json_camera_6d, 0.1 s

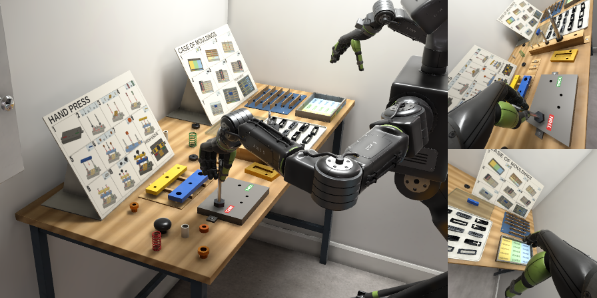R 426 -296 2012, -3 90 43, -69 -33 64, 96, tips 15 -12 123, 21 106 124, 4 106 125, -13 107 122, -28 104 102. L -7 67 1505, -8 88 46, 37 46 -81, 0, tips 17 -39 124, 21 -54 126, 4 -52 125, -12 -48 122, -28 -50 109. Base. Camera 828, 2 -90 -43
{"right": {"position": [0.426, -0.296, 2.012], "rotation": [-0.725, 0.281, -0.629, -0.688, -0.332, 0.645], "gripper": 0.096, "thumb": [0.015, -0.012, 0.123], "index": [0.021, 0.106, 0.124], "middle": [0.004, 0.106, 0.125], "ring": [-0.013, 0.107, 0.122], "little": [-0.028, 0.104, 0.102]}, "left": {"position": [-0.007, 0.067, 1.505], "rotation": [0.927, -0.105, 0.360, 0.366, 0.458, -0.810], "gripper": 0.000, "thumb": [0.017, -0.039, 0.124], "index": [0.021, -0.054, 0.126], "middle": [0.004, -0.052, 0.125], "ring": [-0.012, -0.048, 0.122], "little": [-0.028, -0.050, 0.109]}, "base": [0.000, 0.000, 0.000]}

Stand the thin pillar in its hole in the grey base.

{"right": {"position": [0.426, -0.296, 2.013], "rotation": [-0.725, 0.280, -0.629, -0.688, -0.331, 0.646], "gripper": 0.096, "thumb": [0.015, -0.012, 0.123], "index": [0.021, 0.106, 0.124], "middle": [0.004, 0.106, 0.125], "ring": [-0.013, 0.107, 0.122], "little": [-0.028, 0.104, 0.102]}, "left": {"position": [-0.007, 0.067, 1.505], "rotation": [0.998, 0.053, 0.030, 0.001, 0.486, -0.874], "gripper": 0.000, "thumb": [0.016, -0.049, 0.121], "index": [0.021, -0.048, 0.124], "middle": [0.004, -0.050, 0.124], "ring": [-0.012, -0.048, 0.122], "little": [-0.028, -0.050, 0.109]}, "base": [0.000, 0.000, 0.000]}
